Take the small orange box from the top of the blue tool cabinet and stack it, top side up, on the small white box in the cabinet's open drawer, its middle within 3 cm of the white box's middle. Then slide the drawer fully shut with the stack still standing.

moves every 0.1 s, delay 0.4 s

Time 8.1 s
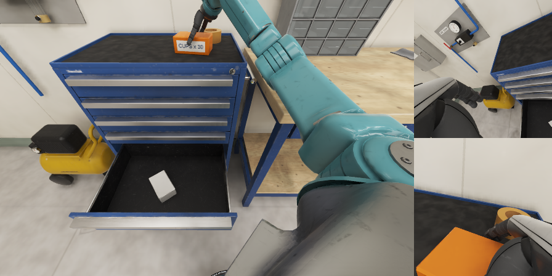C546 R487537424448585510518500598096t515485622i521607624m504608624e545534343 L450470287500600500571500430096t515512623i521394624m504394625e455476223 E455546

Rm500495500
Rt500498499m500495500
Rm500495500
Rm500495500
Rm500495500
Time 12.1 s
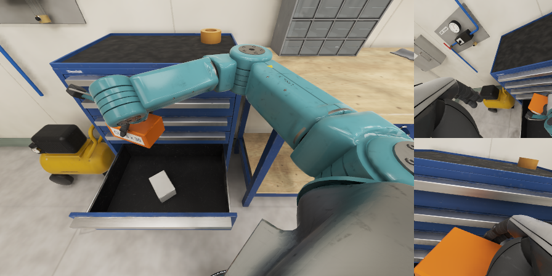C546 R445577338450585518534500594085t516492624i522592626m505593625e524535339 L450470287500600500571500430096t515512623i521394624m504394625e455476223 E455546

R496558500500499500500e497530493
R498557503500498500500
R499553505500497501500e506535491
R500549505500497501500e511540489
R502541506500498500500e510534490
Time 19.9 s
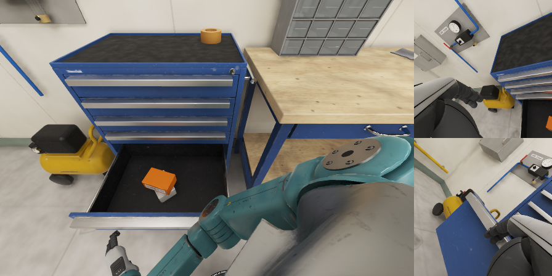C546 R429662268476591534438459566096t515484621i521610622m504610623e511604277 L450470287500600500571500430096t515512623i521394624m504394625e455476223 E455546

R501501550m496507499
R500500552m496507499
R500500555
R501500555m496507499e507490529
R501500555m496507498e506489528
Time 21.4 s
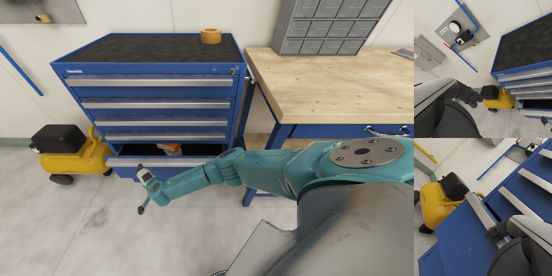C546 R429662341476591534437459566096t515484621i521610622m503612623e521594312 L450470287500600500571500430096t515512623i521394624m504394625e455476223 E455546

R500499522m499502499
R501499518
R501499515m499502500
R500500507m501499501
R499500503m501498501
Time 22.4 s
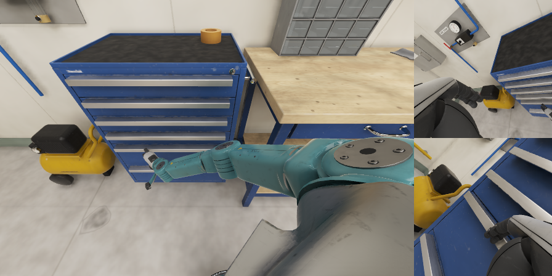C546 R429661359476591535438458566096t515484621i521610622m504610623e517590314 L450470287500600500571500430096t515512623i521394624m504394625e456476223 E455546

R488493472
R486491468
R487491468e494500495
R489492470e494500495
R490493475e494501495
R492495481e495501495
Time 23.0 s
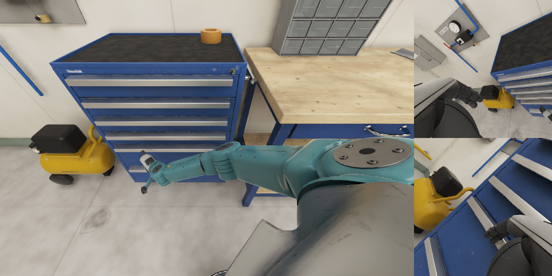C546 R427660352476591534438458566096t515484621i521610622m504611623e517591314 L450470287500600500571500430096t515512623i521394624m504394625e456476223 E455546

R495497490
R498499496
hold
hold
hold
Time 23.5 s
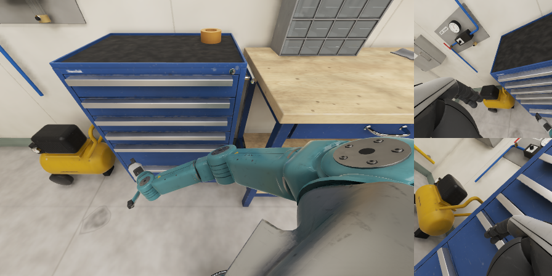C546 R421656338476591534438458566096t515484621i521610622m504611623e514591311 L450470287500600500571500430096t515512623i521394624m504394625e455476223 E455546

hold
hold
hold
hold
hold
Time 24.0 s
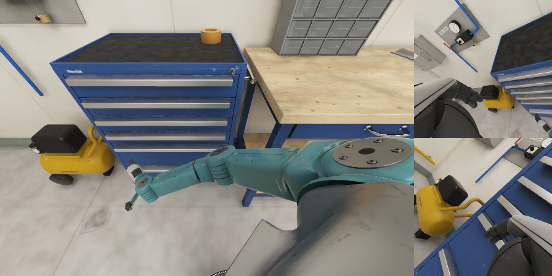C546 R420656337476591534438458566096t515484621i521610622m504611623e514591310 L450470287500600500571500430096t515512623i521394624m504394625e455476223 E455546

hold
hold
hold
hold
hold
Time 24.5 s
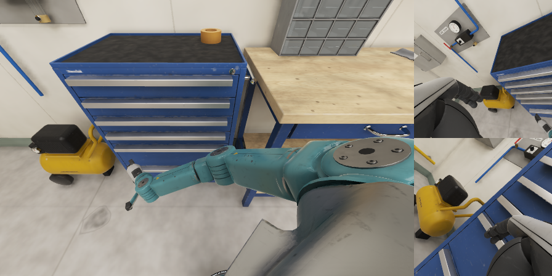C546 R420656337476591534438458566096t515484621i521610622m504611623e514591310 L450470287500600500571500430096t515512623i521394624m504394625e455476223 E455546

done
